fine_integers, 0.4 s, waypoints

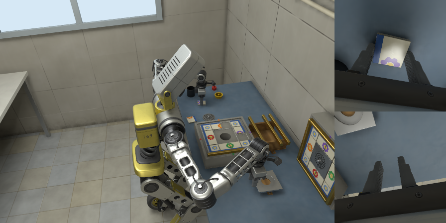R 352 -398 162, 0 0 -100, -5 -100 0, 28. L 345 431 19, 0 0 -100, -23 -97 0, 55. Base. Camera -69 -1103 1161, 8 79 -61, 98 -16 -8
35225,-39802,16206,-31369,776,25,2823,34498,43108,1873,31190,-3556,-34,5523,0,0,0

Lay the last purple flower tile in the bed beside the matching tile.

35211,-39786,16220,-31368,778,24,2823,34686,42358,3491,31158,-3823,-31,4522,1,0,2
